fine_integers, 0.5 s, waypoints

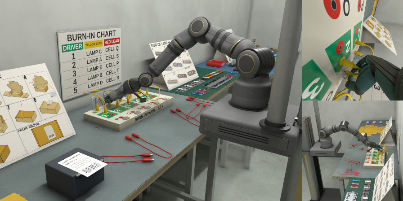R 672 85 55, 78 -22 -59, 26 96 -2, 1, tips 14 29 90, 15 47 92, 5 38 53. Base. Camera -182 1059 499, 51 -80 -32, -84 -54 2
67221,8463,5512,2829,21827,-1676,109,1427,2888,9006,1535,4735,9201,549,3780,5279,0,0,0

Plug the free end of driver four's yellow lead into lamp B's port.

67098,8409,4608,2809,21911,-1719,0,1712,4817,7853,1937,2925,7890,551,3785,5274,6,25,-1
